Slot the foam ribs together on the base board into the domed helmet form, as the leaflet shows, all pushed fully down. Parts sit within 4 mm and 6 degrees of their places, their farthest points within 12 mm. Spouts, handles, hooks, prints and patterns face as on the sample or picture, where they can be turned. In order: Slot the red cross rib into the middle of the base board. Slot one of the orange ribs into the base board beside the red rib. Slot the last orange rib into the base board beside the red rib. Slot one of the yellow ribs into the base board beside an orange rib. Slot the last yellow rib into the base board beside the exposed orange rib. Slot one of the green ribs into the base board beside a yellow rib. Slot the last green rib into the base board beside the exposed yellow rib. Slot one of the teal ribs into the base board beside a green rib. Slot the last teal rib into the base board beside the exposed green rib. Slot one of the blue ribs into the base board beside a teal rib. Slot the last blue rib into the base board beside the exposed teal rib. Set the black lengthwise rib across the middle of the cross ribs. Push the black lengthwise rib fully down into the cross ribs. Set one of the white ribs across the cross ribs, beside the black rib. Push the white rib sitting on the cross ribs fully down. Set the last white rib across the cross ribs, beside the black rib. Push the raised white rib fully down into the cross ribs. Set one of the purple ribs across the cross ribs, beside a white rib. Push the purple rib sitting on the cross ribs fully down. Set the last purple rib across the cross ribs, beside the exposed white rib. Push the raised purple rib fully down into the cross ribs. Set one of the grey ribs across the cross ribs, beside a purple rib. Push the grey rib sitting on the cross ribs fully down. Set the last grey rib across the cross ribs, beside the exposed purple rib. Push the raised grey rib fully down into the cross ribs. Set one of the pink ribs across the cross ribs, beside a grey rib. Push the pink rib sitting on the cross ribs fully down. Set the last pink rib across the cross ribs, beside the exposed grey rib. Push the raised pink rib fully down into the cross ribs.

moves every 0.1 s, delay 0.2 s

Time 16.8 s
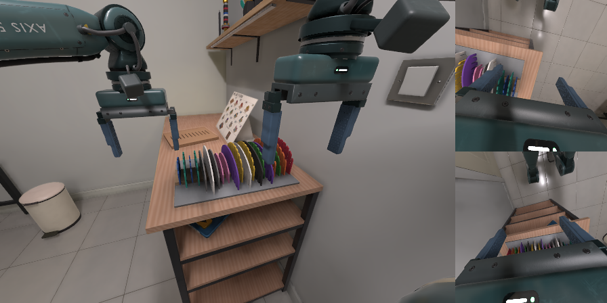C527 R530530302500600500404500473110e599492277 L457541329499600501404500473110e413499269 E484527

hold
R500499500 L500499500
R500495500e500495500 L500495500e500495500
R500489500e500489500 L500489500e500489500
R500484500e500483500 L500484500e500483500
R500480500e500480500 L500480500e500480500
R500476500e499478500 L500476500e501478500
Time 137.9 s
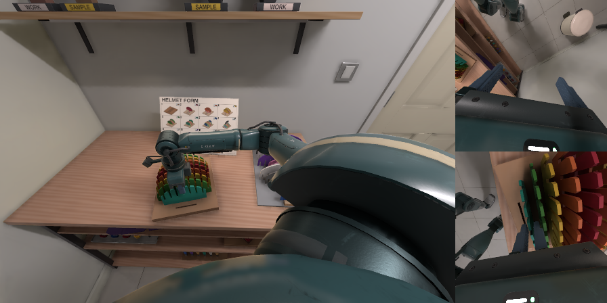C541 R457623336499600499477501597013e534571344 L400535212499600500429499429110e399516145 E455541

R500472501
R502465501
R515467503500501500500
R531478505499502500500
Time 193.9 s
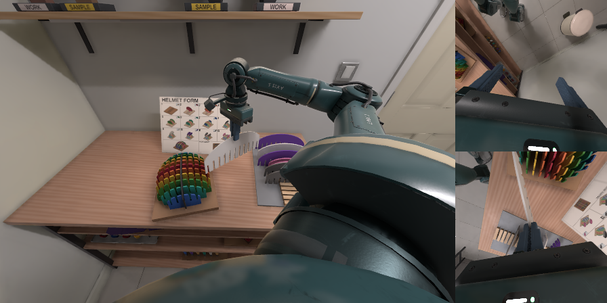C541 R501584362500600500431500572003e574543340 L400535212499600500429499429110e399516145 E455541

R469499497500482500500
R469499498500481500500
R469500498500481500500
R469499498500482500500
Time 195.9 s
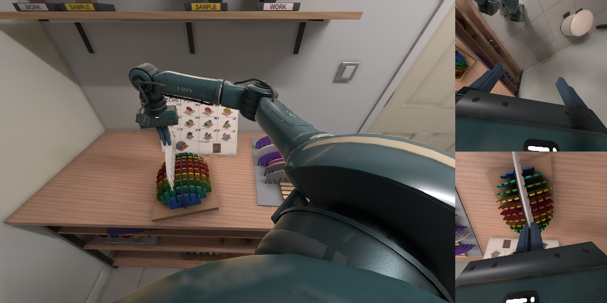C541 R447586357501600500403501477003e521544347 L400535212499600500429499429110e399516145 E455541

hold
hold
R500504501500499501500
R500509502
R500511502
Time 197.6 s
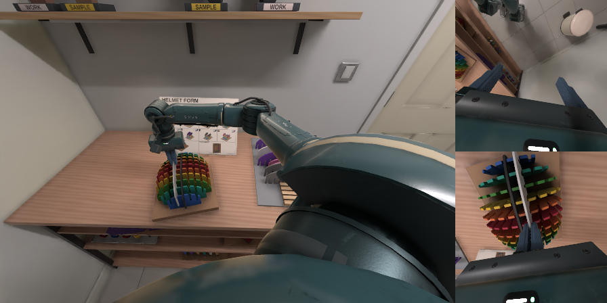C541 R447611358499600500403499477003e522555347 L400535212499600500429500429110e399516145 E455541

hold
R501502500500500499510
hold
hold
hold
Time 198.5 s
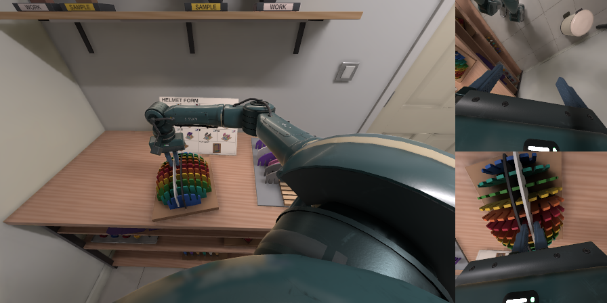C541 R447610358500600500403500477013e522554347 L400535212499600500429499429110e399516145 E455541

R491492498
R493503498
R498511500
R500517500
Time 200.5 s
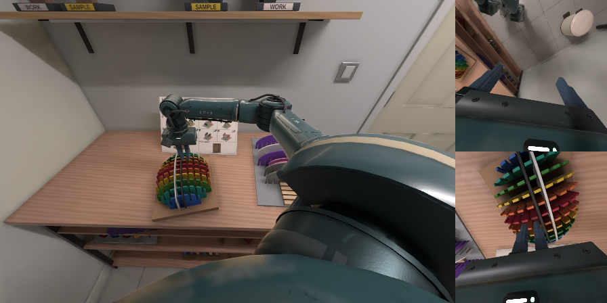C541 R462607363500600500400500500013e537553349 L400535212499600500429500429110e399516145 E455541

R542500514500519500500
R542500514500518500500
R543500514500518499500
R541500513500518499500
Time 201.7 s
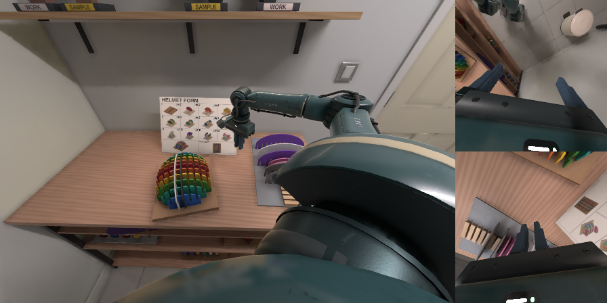C541 R516607381499600500433500574013e578547338 L400535212499600500429500429110e399516145 E455541

R542500513500518499500
R541500513500518499500
R542500514500519500500
R541500514500519500500
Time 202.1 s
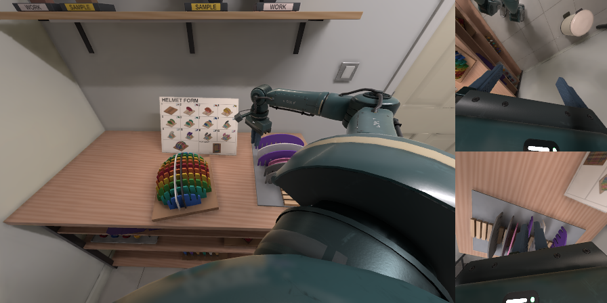C541 R536608388499600499458500591013e586544333 L400535212499600500429500429110e399516145 E455541

R542499513500519500500
R542499513500518500500
R542500513500518500500
R541501513500517500500
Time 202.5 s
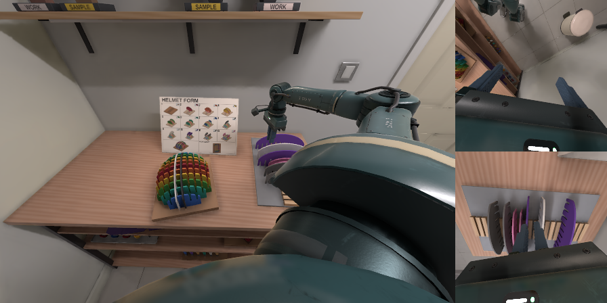C541 R551608393499600499482501598013e590542329 L400535212499600500429500429110e399516145 E455541

R539502513500516499500
R530508510500510499500
R520514506
R509513503
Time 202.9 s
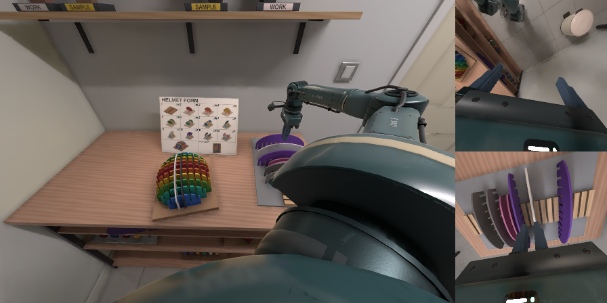C541 R567609399499600499504501600013e591542328 L400535212499600500429500429110e399516145 E455541

R503507501
R500503500
R500502500
hold
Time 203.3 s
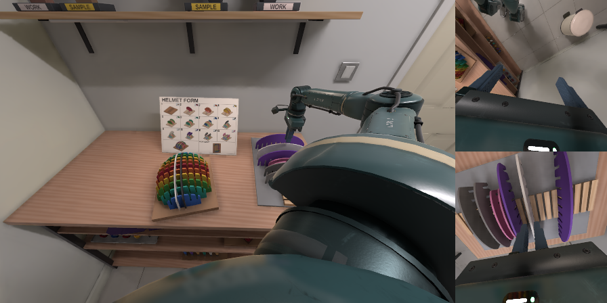C541 R569613399499600499504501600013e590542329 L400535212499600500429500429110e399516145 E455541

hold
hold
R500504500501500500500
R501509500
R501513499
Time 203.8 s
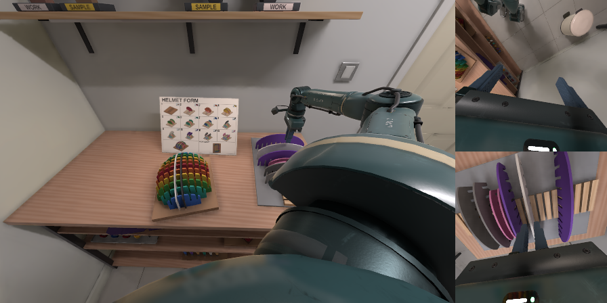C541 R569615399499600500504500600013e590542329 L400535212499600500429500429110e399516145 E455541

R500514500
R500511500
R500507500
R500504500
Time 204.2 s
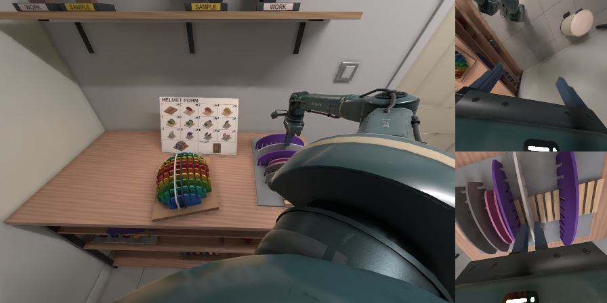C541 R569619399499600500504500600013e590543329 L400535212499600500429499429110e399516145 E455541

R500502500
hold
hold
R500500500500500500487
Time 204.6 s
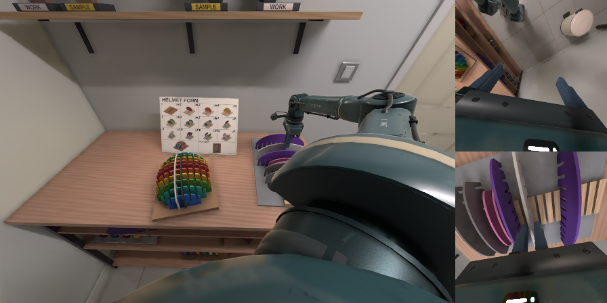C541 R569620399499600500504500600013e589543330 L400535212499600500429499429110e399516145 E455541

hold
hold
hold
hold
hold
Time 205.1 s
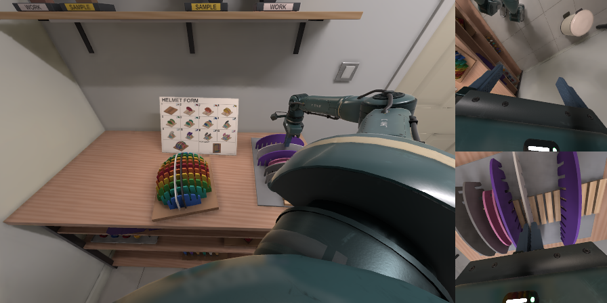C541 R569620399499600500504500600003e589543330 L400535212499600500429499429110e399516145 E455541

R500493500
R499485500
R494476500
R488469500500500501500
R478464501
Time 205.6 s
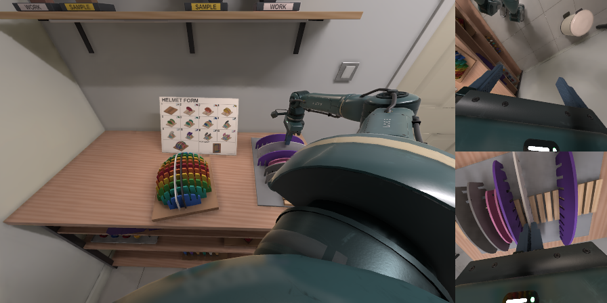C541 R568615399499600500504500600003e590542329 L400535212499600500429499429110e399516145 E455541

R468462502
R462461502
R463462501
R462466498
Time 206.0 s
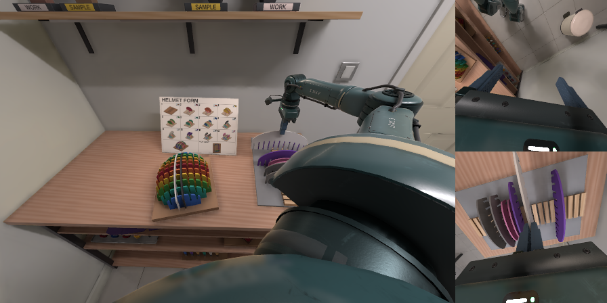C541 R557598400498600500504500600003e588542331 L400535212499600500429499429110e399516145 E455541

R462471496e485499511 Le500500500
R465480493499494500500e487498510
R469488492499488500500e490499507
R472496489500484500500
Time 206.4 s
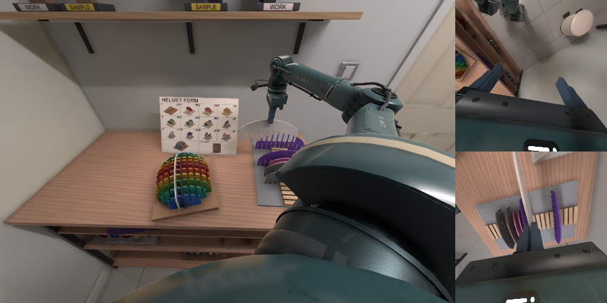C541 R541585398499600500500500600003e582542335 L400535212499600500429499429110e399516145 E455541

R472498489500483501500
R472499488500482501500
R472499487500481500500
R472499487500481500500
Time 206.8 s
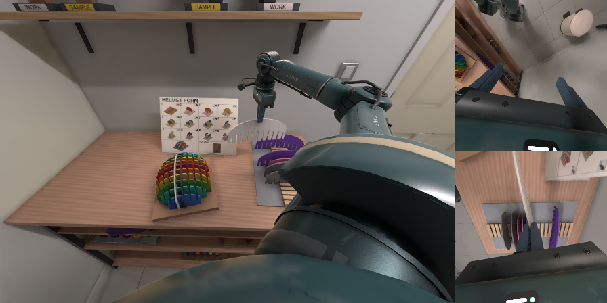C541 R529584393498600500476500597003e579543337 L400535212499600500429499429110e399516145 E455541

R472499488499482500500
R472499488499482500500
R472499488500482500500
R472499487500482500500
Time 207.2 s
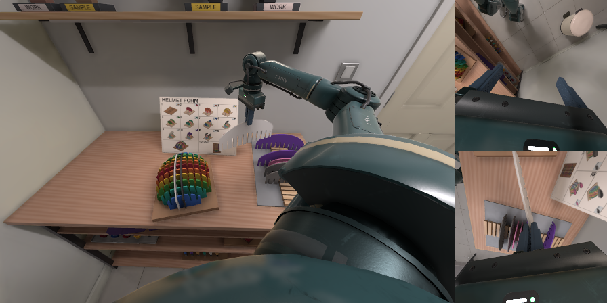C541 R517584388499600499450500587003e575544340 L400535212499600500429499429110e399516145 E455541

R472499487500481500500
R471499487500481500500
R472499488500482500500
R472499487500482500500e484497507
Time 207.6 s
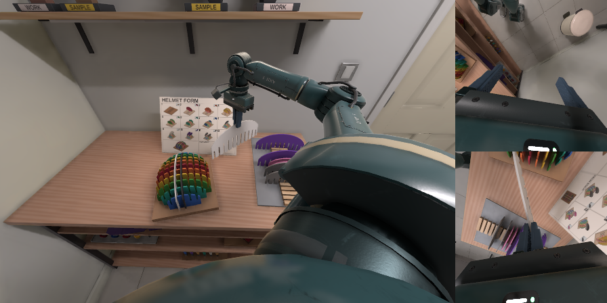C541 R506583382500600500428500570003e569545343 L400535212499600500429499429110e399516145 E455541

R472499487500482501500e484498506
R472499488500482501500
R472500488500481500500
R472499488500481500500
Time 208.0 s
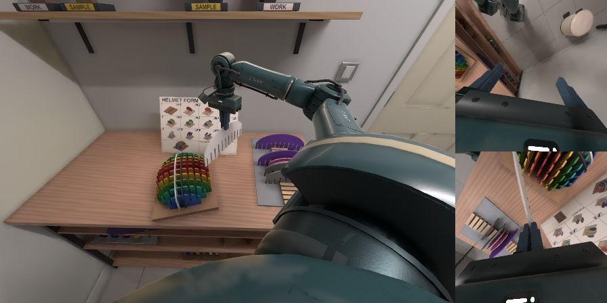C541 R494582376499600500412499548003e561544346 L400535212499600500429499429110e399516145 E455541

R472499487500482500500
R473499487500482500500
R472499487500482500500
R472499488500482500500
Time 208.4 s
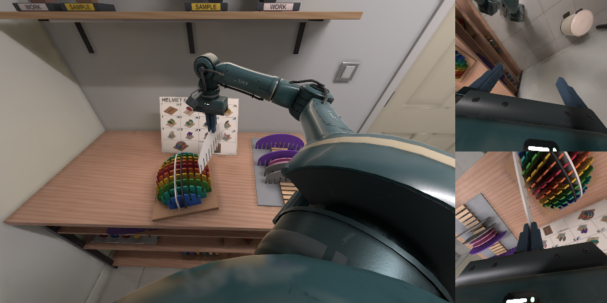C541 R482582371500600500403500522003e552545348 L400535212499600500429499429110e399516145 E455541

R472499488500482500500
R472499487500481500500
R473499487500482500500
R473501488500485500500
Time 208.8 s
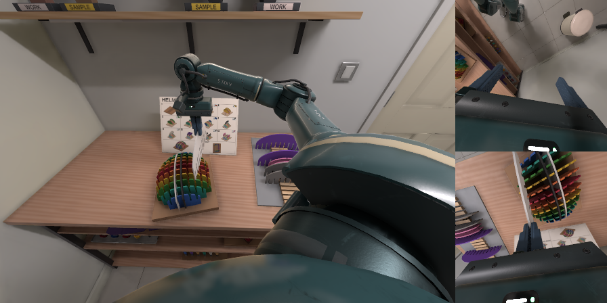C541 R470581365500600500400500495003e542545349 L400535212499600500429499429110e399516145 E455541

R474504489500488500500
R481508492500493500500
R489510495
R496508498
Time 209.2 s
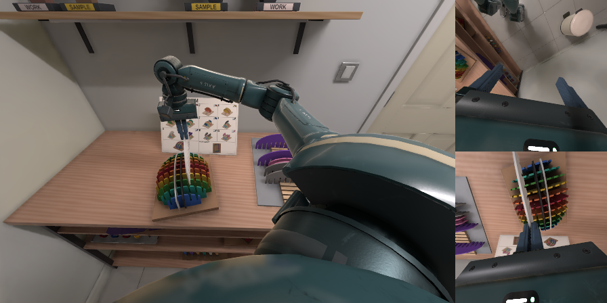C541 R460583361500600500403500477003e533545349 L400535212499600500429499429110e399516145 E455541

R499505499
hold
hold
hold
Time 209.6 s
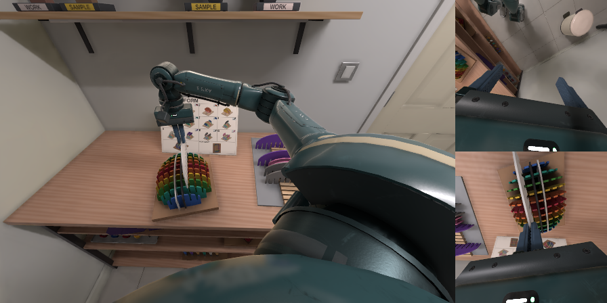C541 R459586360500600500403500477003e532546349 L400535212499600500429499429110e399516145 E455541

R500505500
R500509500
R500511500
R500512500
R501518500
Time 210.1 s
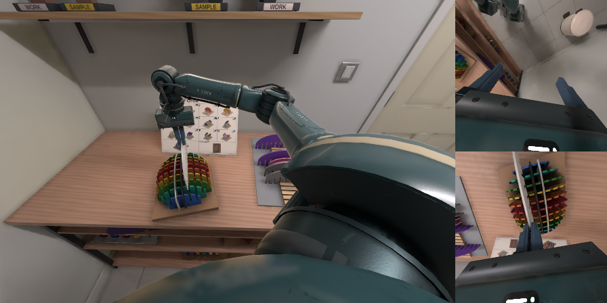C541 R458589360500600500403500477003e532548349 L400535212499600500429499429110e399516145 E455541

R501525500
R501530500
R501532501
R501530500
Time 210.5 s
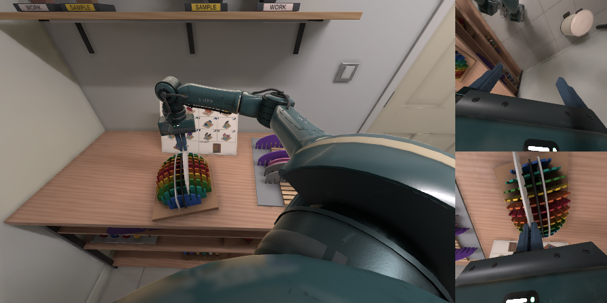C541 R458597360499600500403499477003e533551349 L400535212499600500429500429110e399516146 E455541

R501528500
R501527500
R501527500500500499500
R501515500
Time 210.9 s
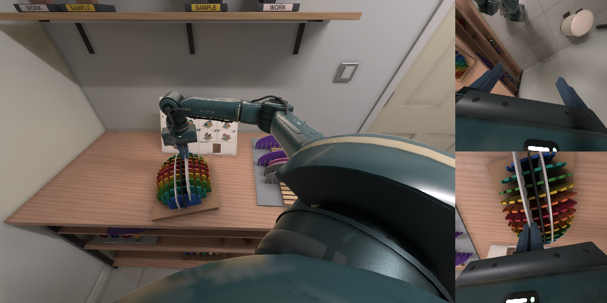C541 R458608360499600500403499477004e534555348 L400535212499600500429500429110e399516146 E455541

R501506499
hold
hold
R501502500499500499510
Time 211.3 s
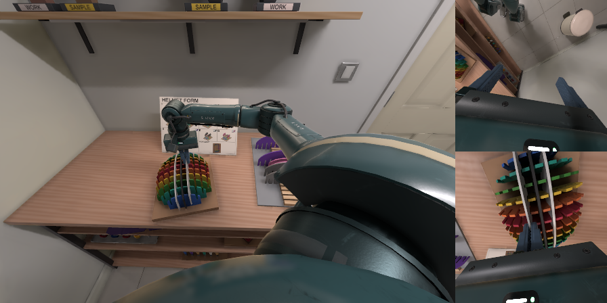C541 R458611360499600501403499478003e534557348 L400535212499600500429500429110e399516145 E455541

hold
hold
R500500500500500500500
R500498500
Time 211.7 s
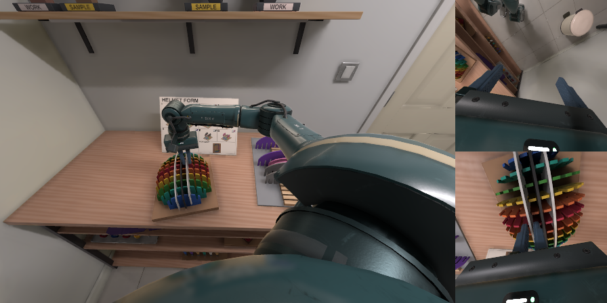C541 R459612360500600500403500477013e534557348 L400535212499600500429499429110e399516145 E455541

R500487500
R500477500
R505481501
R509492502
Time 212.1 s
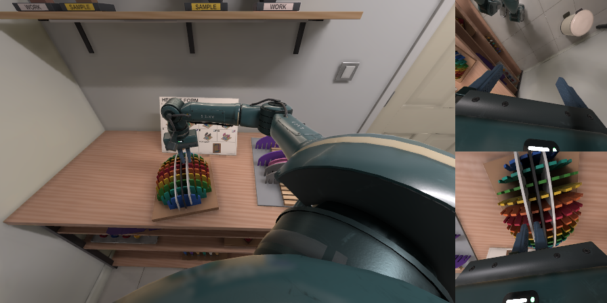C541 R459607360500600500403500477013e534555348 L400535212499600500429499429110e399516145 E455541

R508503503
R503511502
R501517500
R500519499
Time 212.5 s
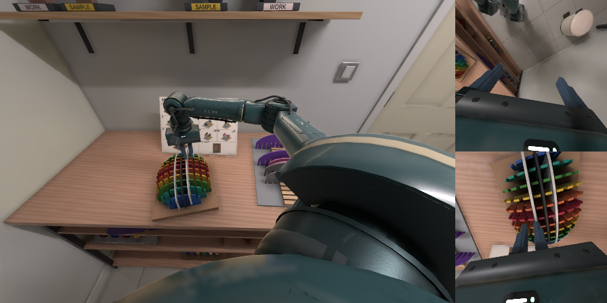C541 R461607361500600500403500478013e536555348 L400535212499600500429499429110e399516145 E455541

R501519500
R500518500
R500512500
R501507499
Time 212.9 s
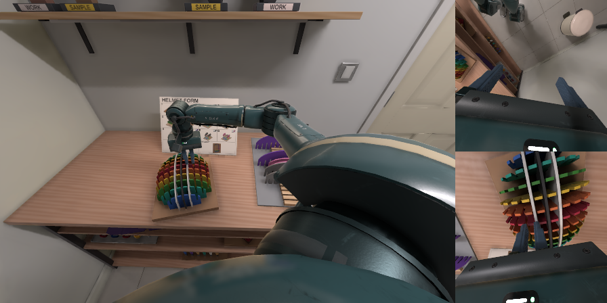C541 R461613361499600500403499478013e536557348 L400535212499600500429499429110e399516145 E455541

hold
hold
hold
R501498500
R503490500
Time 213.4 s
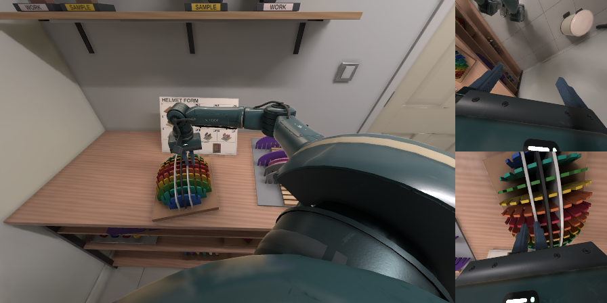C541 R461614361499600500403499478013e536558348 L400535212499600500429500429110e399516145 E455541

R512482503500503499500
R523481505500506500500
R531488507500511500500
R535496509500516500500
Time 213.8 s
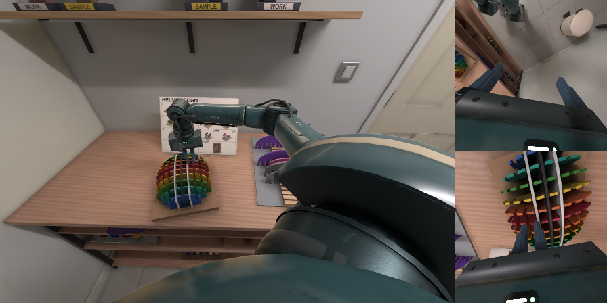C541 R465609362500600500402500480013e541555348 L400535212499600500429500429110e399516145 E455541

R535500509500519500500
R535500509500519500500
R536500508500519500500
R536500508500518500500
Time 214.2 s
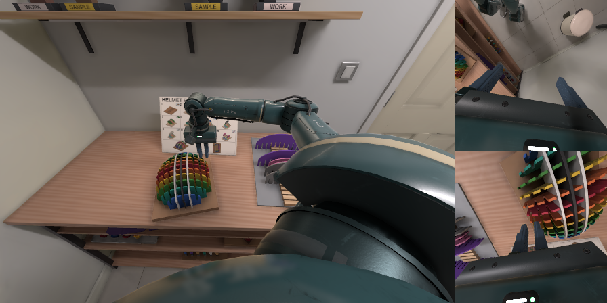C541 R481607366500600500400500507013e555553347 L400535212499600500429500429110e399516145 E455541

R536500509500519500500
R535500509500519500500
R536500508500519500500
R536500509500518500500
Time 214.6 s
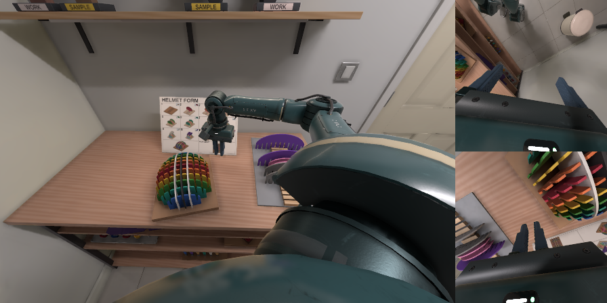C541 R494607369500600500405500531013e567551343 L400535212499600500429500429110e399516145 E455541

R536500509500518500500
R537500509499519500500
R536500508500519500500
R536500508500519500500
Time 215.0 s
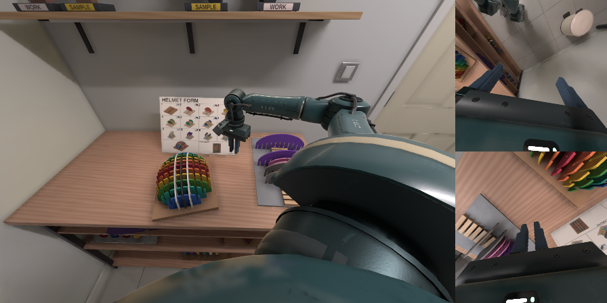C541 R512607373499600500419500559013e578548337 L400535212499600500429500429110e399516145 E455541

R536500508500518500500
R535499509500518500500
R536500509500519500500
R537500509500519500500
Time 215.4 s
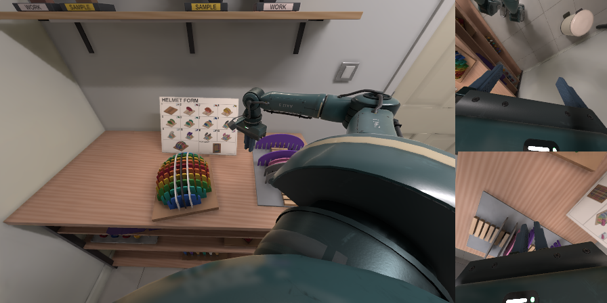C541 R525607377499600500435500576013e587544332 L400535212499600500429500429110e399516145 E455541

R537500508500518500500
R536500508500518500500
R535500508500519500500
R536500509500519500500
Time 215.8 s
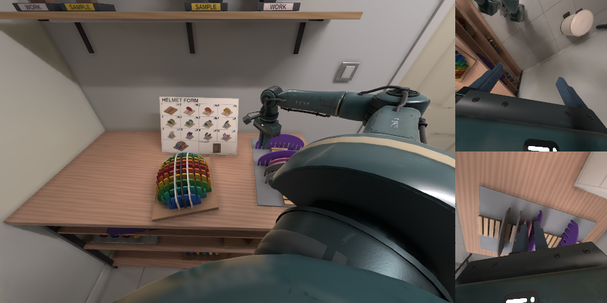C541 R540607381499600500459500591013e593540326 L400535212499600500429500429110e399516145 E455541

R536500509500518500500e510497490
R536500508500518500500
R536500508500518500500
R534503508500516499500
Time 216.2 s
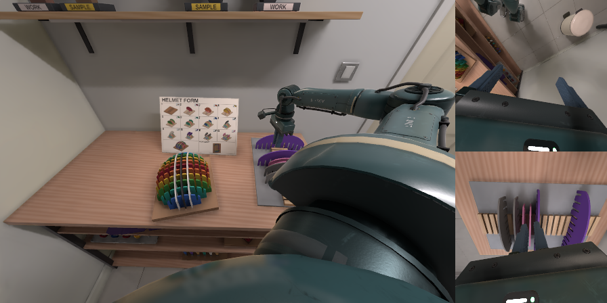C541 R555607384498600499485500599013e597538322 L400535212499600500429500429110e399516145 E455541

R526511507501509499500
R518517504
R509515502500500500500
R502509501
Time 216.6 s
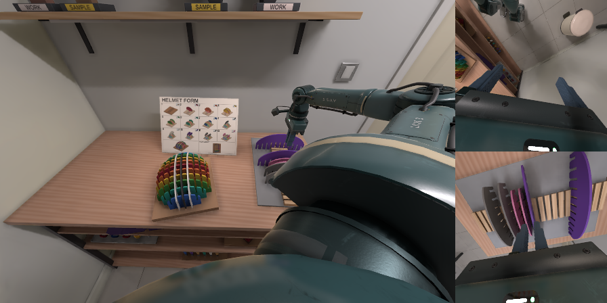C541 R568611388499600500504500600013e598537320 L400535212499600500429500429110e399516145 E455541

R499504500
R500502500
hold
hold
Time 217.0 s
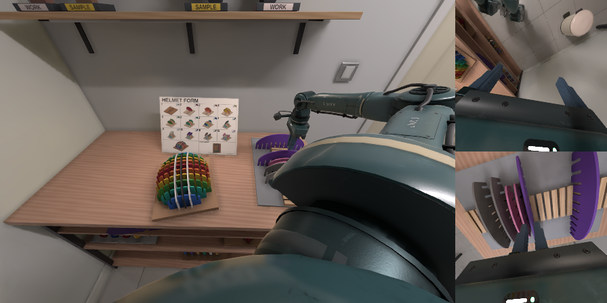C541 R569614388498600500504500600013e597537321 L400535212499600500429500429110e399516145 E455541

hold
R500503499
R500507499
R500510499
R500511500
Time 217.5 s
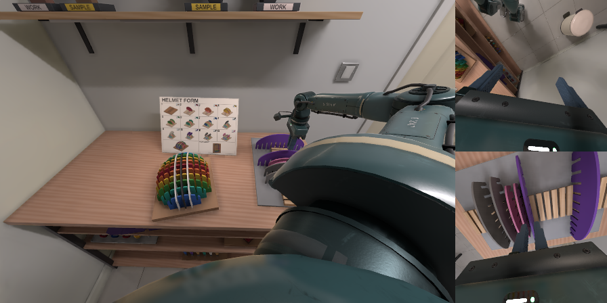C541 R569615388498600500504500600013e597537321 L400535212499600500429500429110e399516145 E455541

R500511500
R500510500
R500508500
R500505500
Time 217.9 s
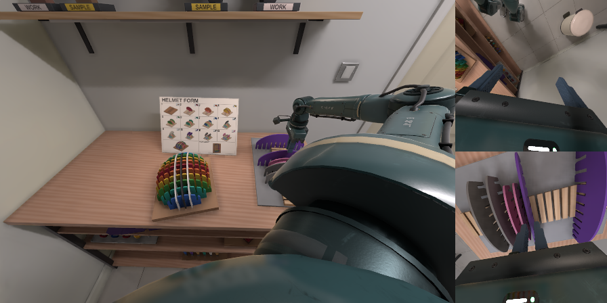C541 R569620388498600500504500600013e596538322 L400535212499600500429499429110e399516145 E455541

R500503500
hold
hold
R500500500500500500487
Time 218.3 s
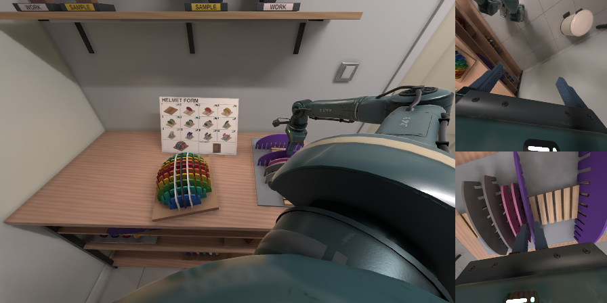C541 R569622388498600500504500600013e596538323 L400535212499600500429499429110e399516145 E455541

hold
hold
hold
hold
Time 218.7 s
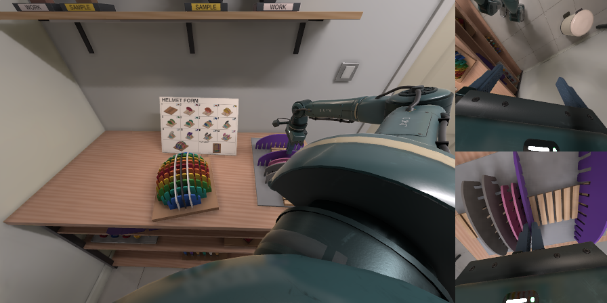C541 R569622388498600500504500600003e596538323 L400535212499600500429499429110e399516145 E455541

hold
R500493500
R499485500
R494476500
R488469501
